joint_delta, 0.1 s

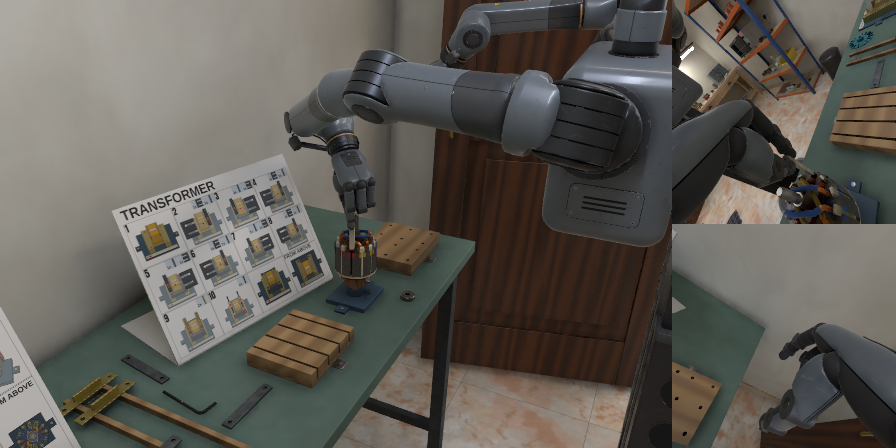R joints 116 117 -119 114 -96 50 -151, 499 -389 316, 0 0 -100, 99 -15 0, 50, tips 16 1 124, 28 91 126, 6 44 75, -13 40 66. L joints 97 14 -113 48 -53 111 -1, 489 20 199, -15 7 -99, 72 -68 -16, 0, tips 16 -37 123, 24 -52 125, 6 -45 64, -14 -43 56. Torso joints 726. Base. Camera 16 1016 704, 41 -81 -42, -89 -46 0

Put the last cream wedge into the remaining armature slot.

R500500500500500500500499t500500500i500500500m500500500r500500500 L495498498498498496499500t502493497i499508496m500500500r500500500 B500500500
